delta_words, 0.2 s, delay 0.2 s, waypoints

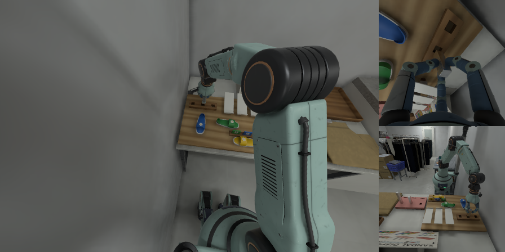R 90 557 539, 3 96 27, 13 -27 95, 17, tips 0 -15 145, 16 7 146, -16 8 145. Base. Camera 1464, 0 85 52, 100 0 0

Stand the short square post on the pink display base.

R right 17 up 17 near 9 cw 1 close 15t500505498i490496495m511497495 B499500500
